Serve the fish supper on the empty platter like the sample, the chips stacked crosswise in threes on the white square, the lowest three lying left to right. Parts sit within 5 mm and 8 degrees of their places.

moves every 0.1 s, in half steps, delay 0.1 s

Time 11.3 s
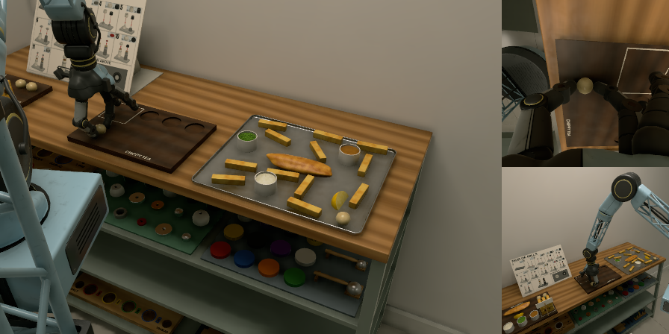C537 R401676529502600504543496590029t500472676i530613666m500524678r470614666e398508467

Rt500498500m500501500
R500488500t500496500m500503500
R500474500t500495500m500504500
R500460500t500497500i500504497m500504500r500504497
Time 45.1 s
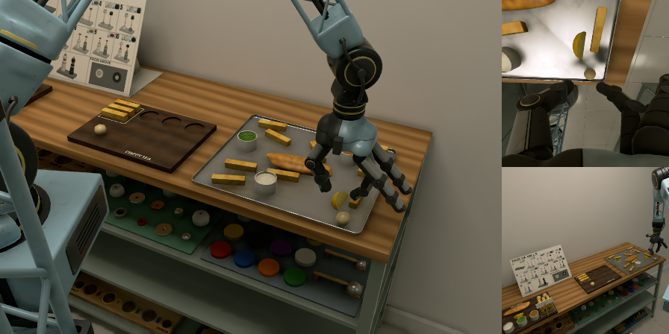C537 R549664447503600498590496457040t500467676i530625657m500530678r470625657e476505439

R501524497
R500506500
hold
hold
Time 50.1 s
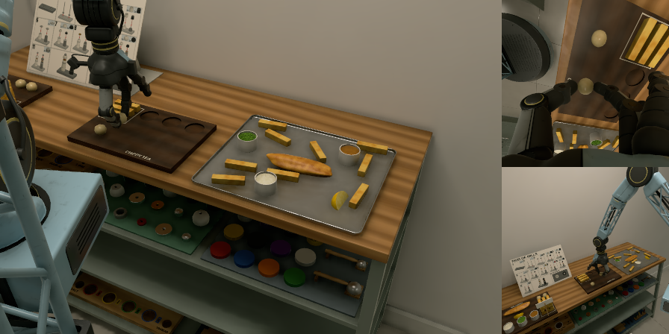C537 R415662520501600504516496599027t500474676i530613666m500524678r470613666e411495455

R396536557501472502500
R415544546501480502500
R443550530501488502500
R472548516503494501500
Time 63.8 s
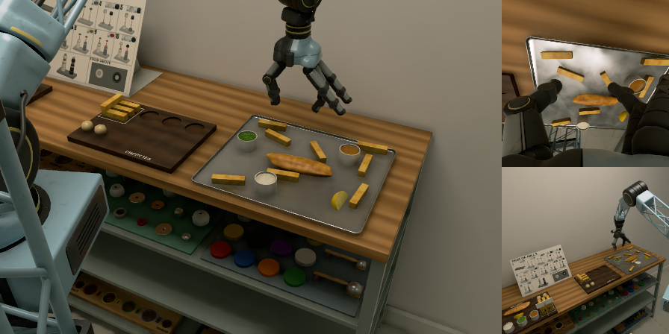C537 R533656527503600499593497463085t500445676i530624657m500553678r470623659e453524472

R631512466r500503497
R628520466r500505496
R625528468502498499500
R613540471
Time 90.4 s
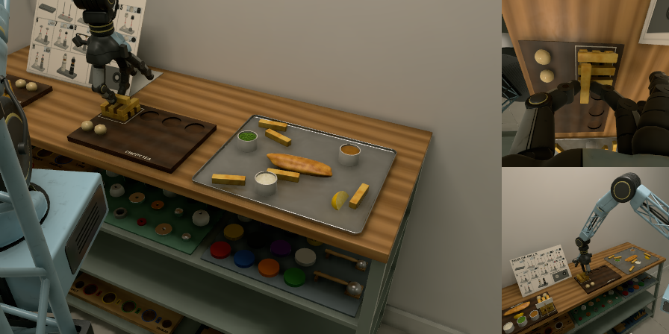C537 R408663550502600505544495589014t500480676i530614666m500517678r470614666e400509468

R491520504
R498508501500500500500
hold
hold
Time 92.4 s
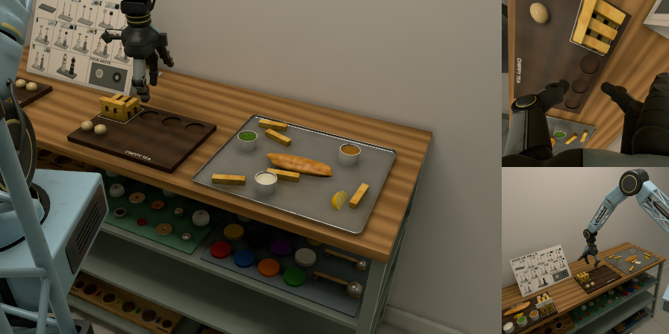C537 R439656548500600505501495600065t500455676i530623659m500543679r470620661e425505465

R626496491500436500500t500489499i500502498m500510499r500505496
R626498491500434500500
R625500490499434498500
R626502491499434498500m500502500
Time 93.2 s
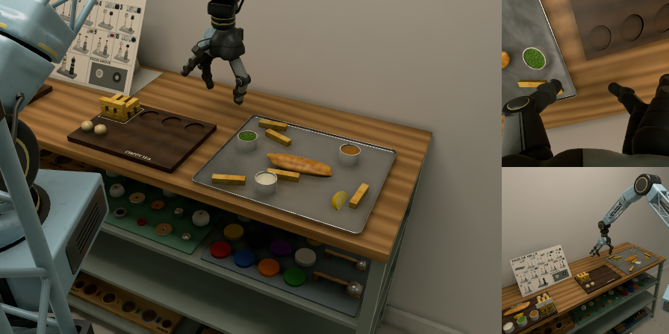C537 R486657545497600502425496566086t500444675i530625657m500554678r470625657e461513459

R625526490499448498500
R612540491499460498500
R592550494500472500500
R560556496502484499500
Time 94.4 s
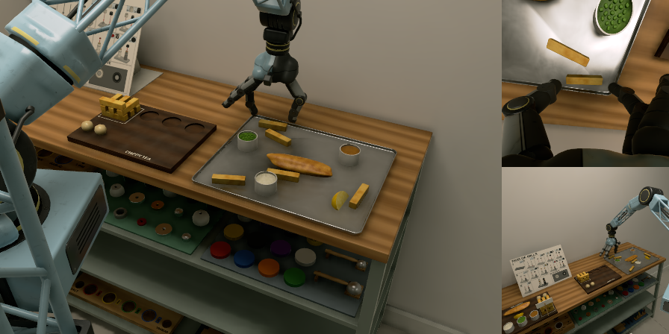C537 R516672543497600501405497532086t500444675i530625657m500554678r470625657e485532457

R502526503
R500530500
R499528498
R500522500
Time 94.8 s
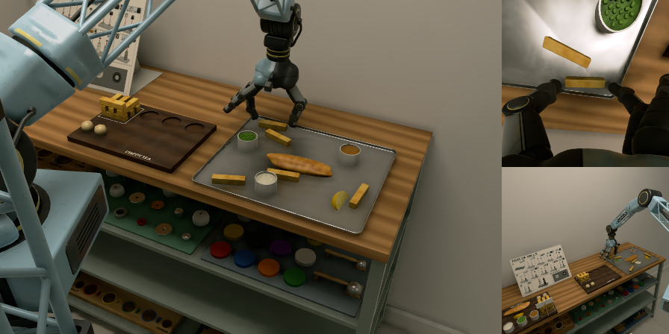C537 R517678543497600501405497532086t500444675i530625657m500554678r470625657e486536459

R500514500
R500508500
hold
hold
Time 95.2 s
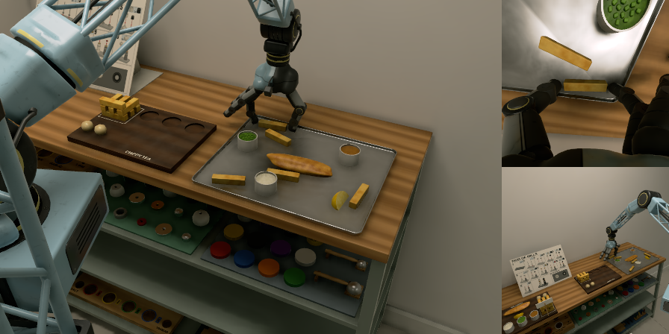C537 R517680543497600501405497532086t500444675i530625657m500554678r470625657e486538459

hold
Rt500504500m500496500
Rt500506500m500495500
Rm500495500
Rt500505500m500495500
Rt500500501m500499500
Rt500502500i500497502m500496500r500498502
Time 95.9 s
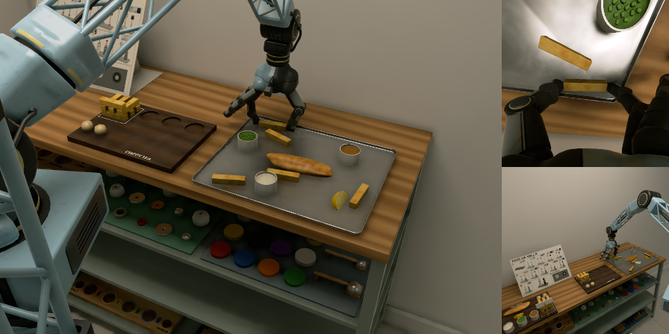C537 R517680543497600501405497532078t500448676i530625657m500549678r470625657e486538459

R499490498i500494505r500495504
R499470498t500503500i500493506r500495505
R485446503t500503500m500496500r500495504
R464430507i500494505r500495504
R431432515500502500500t500503500
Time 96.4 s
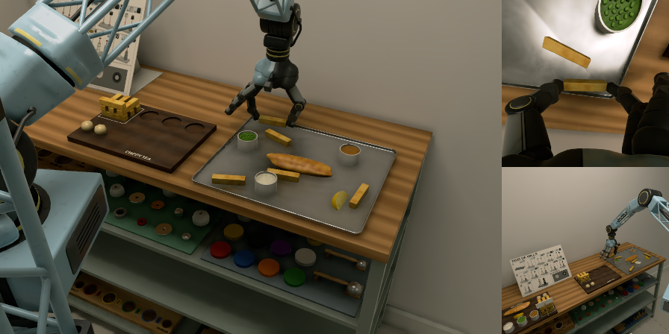C537 R516675543497600501405497532076t500449676i530618662m500549678r470620661e485534458

R401446520r500495503
R379466524499504498500
R372478524497504499500
R371486525498504501500i500499500r500499501
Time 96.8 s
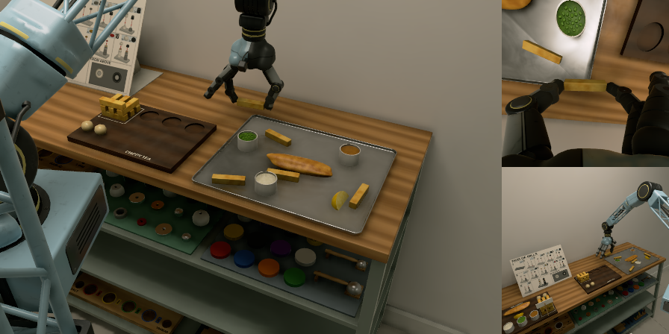C537 R498664547498600502406497534075t500449676i530614666m500548678r470614665e475523459

R371490525498504501500
R371496525500504500500
R369498527500504500500
R371498525501506502500
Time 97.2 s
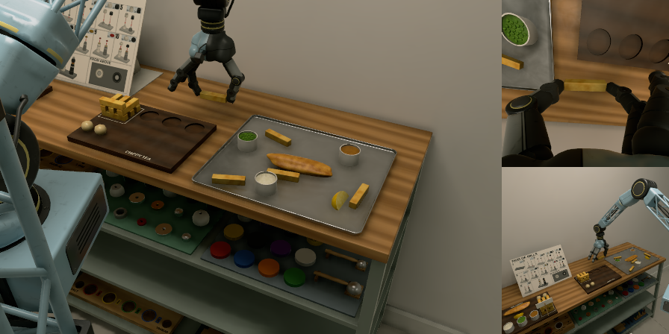C537 R472662552498600501407498537075t500450676i530613666m500548678r470613666e461519464

R371500523499506503500
R371500523
R371500525500504500500
R372502527500504500500
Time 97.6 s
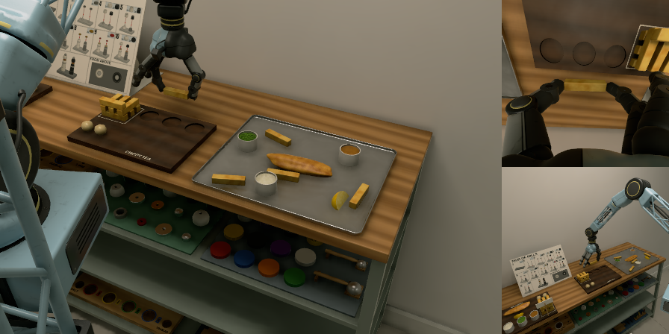C537 R446662556497600501408497540075t500450676i530613666m500548678r470613666e447517469

R375502525500504500500
R385504521
R401506517501502502500
R427514512501502502500
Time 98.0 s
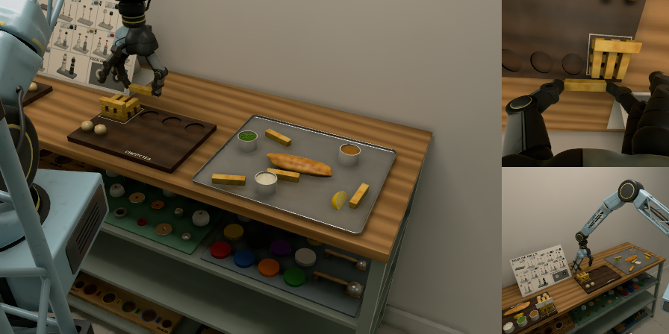C537 R421662561498600501409498542075t500450676i530613666m500548678r470613666e433518474

R462524508
R485524503
hold
hold
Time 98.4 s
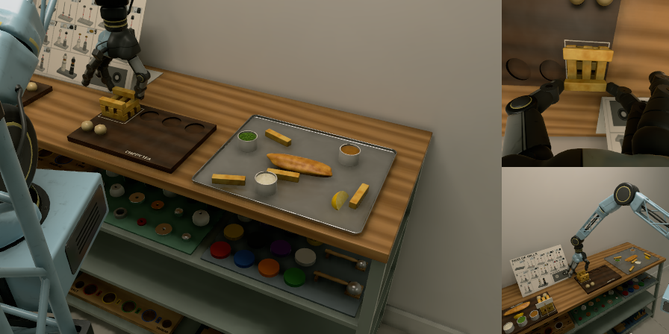C537 R411666563497600501410497543075t500450676i530613666m500548678r470613666e428521477

hold
hold
R501504502
R501504504t500501500m500499500
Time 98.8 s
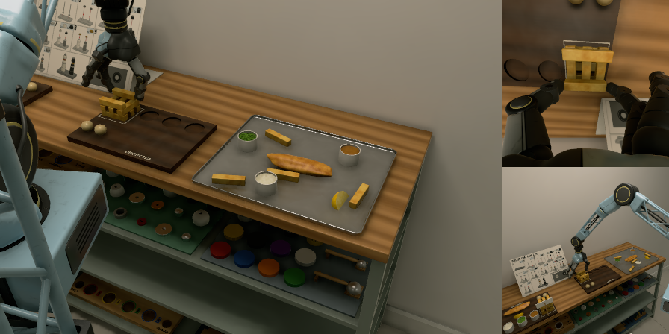C537 R411667563497600501410497543075t500450676i530613666m500548678r470613666e428521477

R499504503t500499500m500501500
hold
Rt500498500m500501500
R502496499m500501500
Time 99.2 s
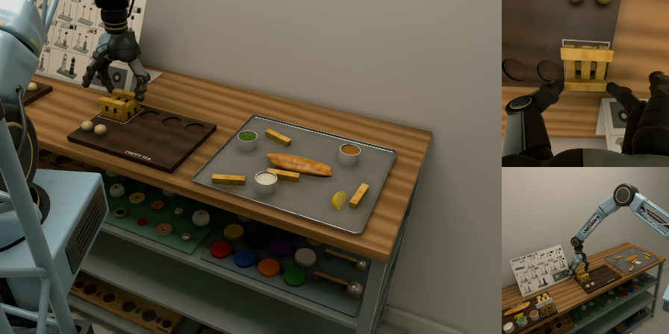C537 R411668564497600501410497543077t500449676i530613666m500549678r470613666e428522478

R507480496t500496500m500503500
R515462490t500496500m500504500
R542454470500498500500
R573460447i500505496r500506496
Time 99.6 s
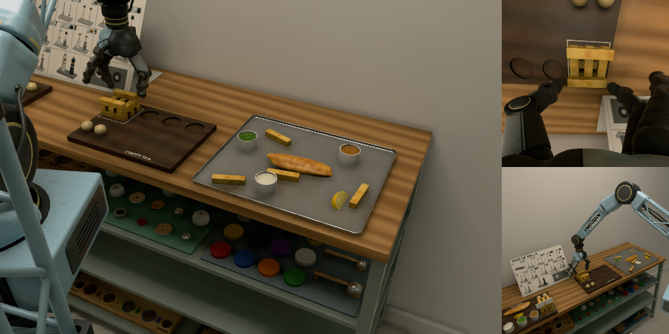C537 R413663562497600501410497543083t500446676i530613666m500552678r470613666e429519476

R600470429500496500500i500508494r500508494
R610478423500496500500i500508494r500509493
R611486422499496498500i500506495r500506495
R612492419497496499500i500504497r500504496
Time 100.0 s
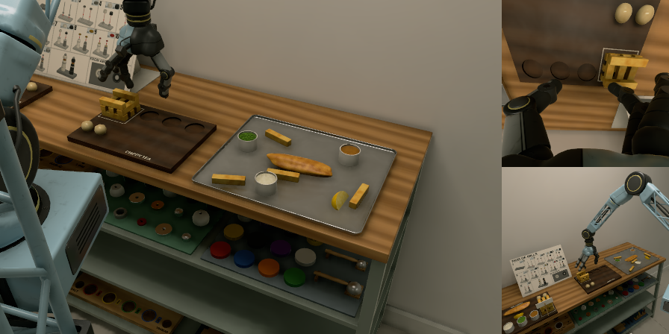C537 R433657548497600502409497541085t500445676i530621660m500553678r470622660e439509465

R612494419498494501500i500503498
R614496418500494500500r500501499
R613498421500494500500r500505496
R610500420497494499500r500505496
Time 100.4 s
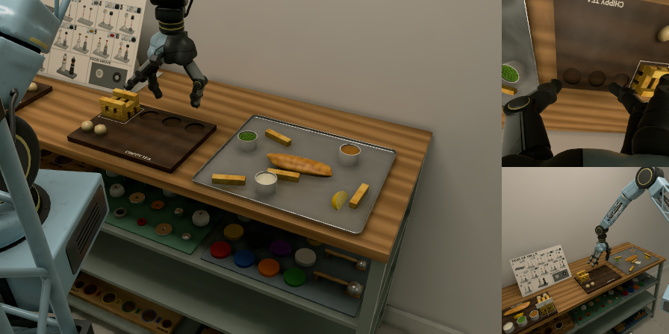C537 R455656532497600502407497537085t500445676i530625657m500553678r470621661e451503454

R613500421497494499500r500503497
R612500419499494498500
R612502419500494500500i500500499r500501499
R611506417r500503497e551496450
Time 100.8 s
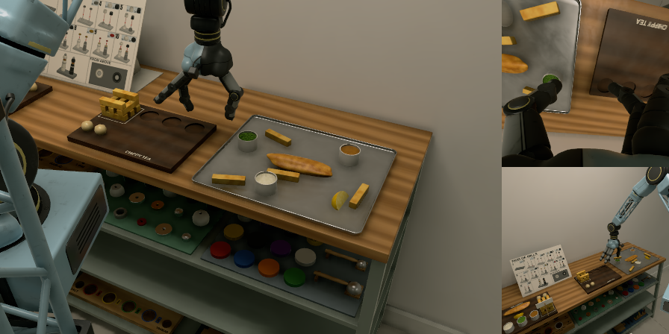C537 R478656516497600501406497533085t500445676i530624657m500553678r470622659e463500443

R613508421500496500500i500501499
R611512422499494498500i500505496
R610518420i500505496
R609526421500496500500i500503497
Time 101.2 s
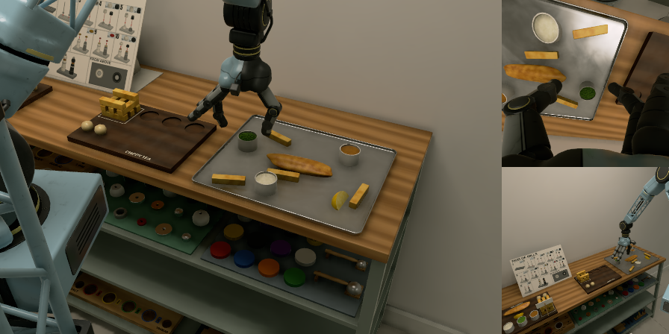C537 R500658500497600501404497529085t500445676i530624658m500553678r470623659e474499433

R597538429
R581548442500498500500
R552556463i500503497
R528556481
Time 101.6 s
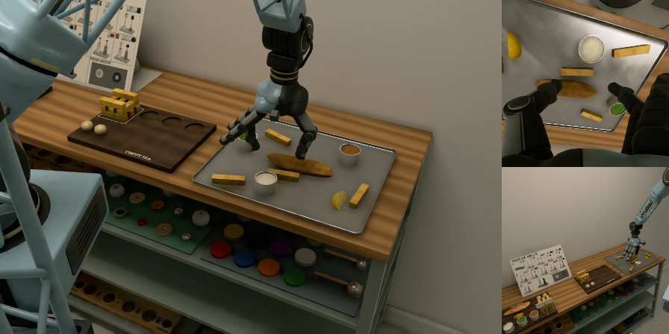C537 R518666487496600501404496527085t500445676i530622659m500553678r470623659e486504425

R509536492499500498500
hold
R498500501
hold
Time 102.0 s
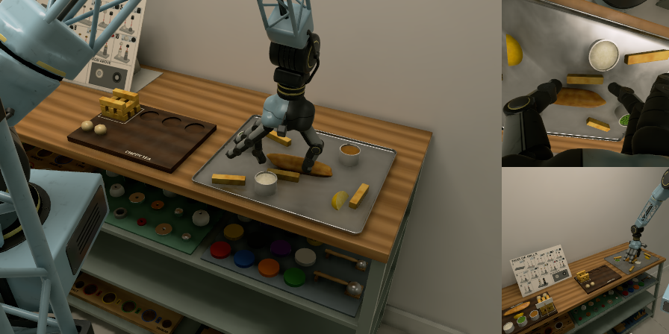C537 R521672485497600501404497527085t500445676i530623659m500553678r470623659e490509427

Ri500503497
R498504501
R499512503500498500500
R499522503
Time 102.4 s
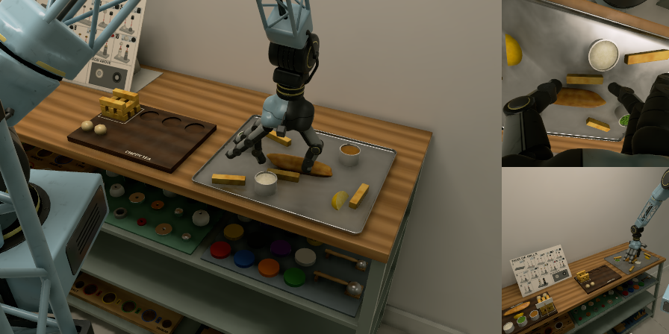C537 R521673486497600501404497527085t500445676i530622659m500553678r470623659e490509427

R501528502500498500500
R500528500
R499526498
R500520500
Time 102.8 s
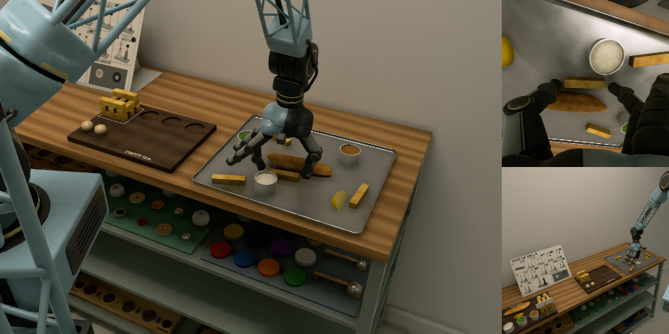C537 R521678486497600501404497526085t500445676i530622659m500553678r470623659e492513429

R500512500
hold
hold
Rt500502500i500502498m500498500r500502498
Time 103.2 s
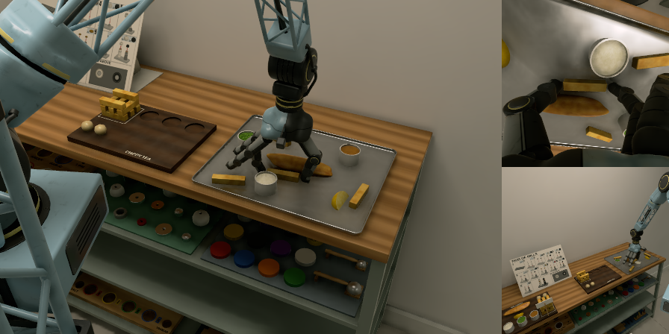C537 R521680486497600501404497526085t500445676i530622659m500553678r470623659e493514430

Rt500505500m500495500
R500500500
Rt500505500i500503497m500495500
Rt500505500m500495500
Rt500501500m500499500
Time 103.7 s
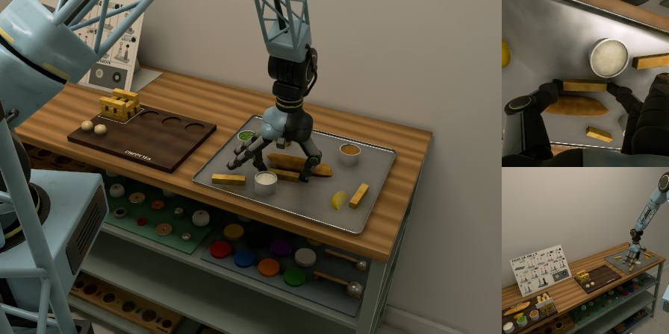C537 R521680486497600501404497526077t500448676i530621661m500549678r470621660e493514430

R500496500t500502500i500502498m500496500r500501499
R498478501i500500499r500499501
R493456504t500503500i500499501r500498501
R474430515r500499501
R449418531500502500500t500504500i500501499r500499501
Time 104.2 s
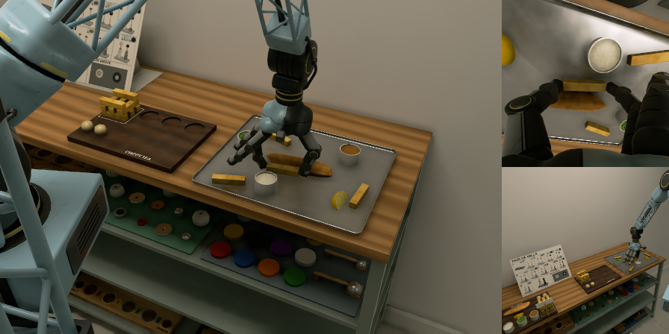C537 R520675487497600501404497526076t500448676i530617663m500548678r470619662e491512429

R420424553m500496499r500496503
R400440566500504500500r500498501
R389460571498504501500i500498501
R385470573498506501500i500497502r500498501
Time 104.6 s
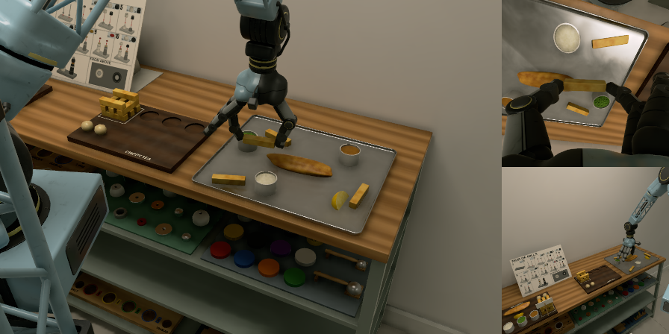C537 R503661497498600501404497528075t500449676i530618663m500547678r470616664e479502430

R384480574500506500500i500496503r500496503
R382488575500506500500
R382492575500506500500
R383494577501506502500
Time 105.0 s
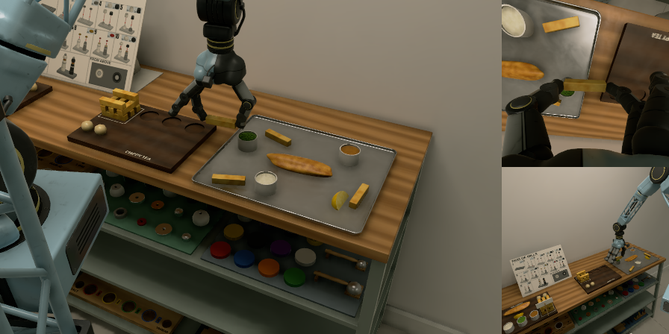C537 R480657512498600501405498532075t500449676i530614665m500547678r470613666e466499439

R384498574501508502500
R384500574500508500500
R382500575500506500500
R380502577501506502500
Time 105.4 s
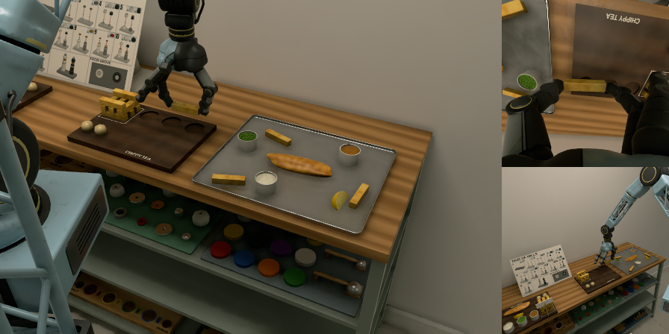C537 R457657527498600501407498537075t500449676i530614666m500547678r470613666e454500449

R384502574501506502500
R384502574500506500500
R381504574500506500500
R384504574503506501500
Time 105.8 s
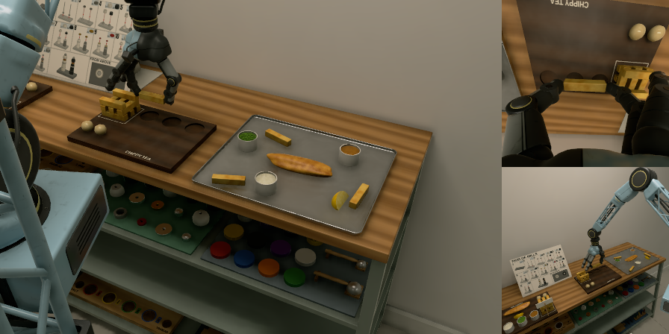C537 R433657542498600500409498541075t500449676i530614666m500547678r470613666e441505460

R394508568503504501500
R405510560
R429518545500502500500
R455522530
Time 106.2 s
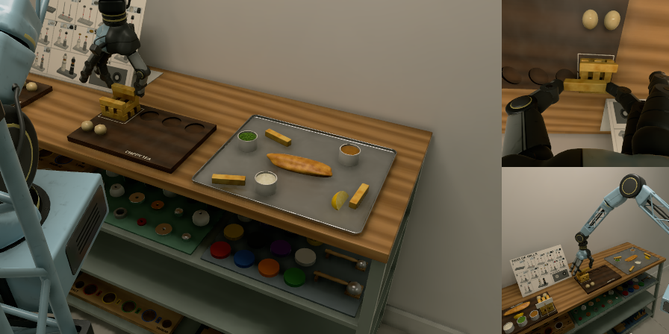C537 R412659555498600501410497544075t500449676i530614666m500547678r470613666e429511469

R480518513
hold
hold
hold
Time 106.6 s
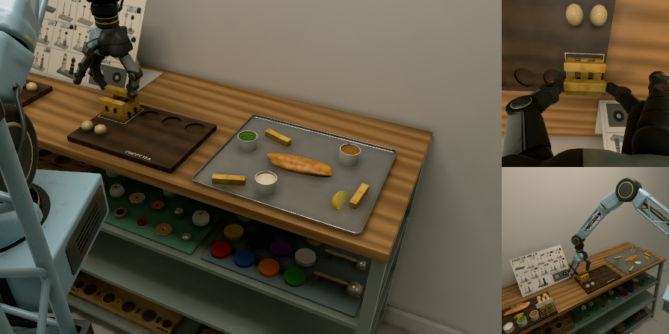C537 R408662558498600501410498544075t500449676i530614666m500547678r470613666e425515473

hold
R502506499500498500500
R502512499500496500500
R502520499
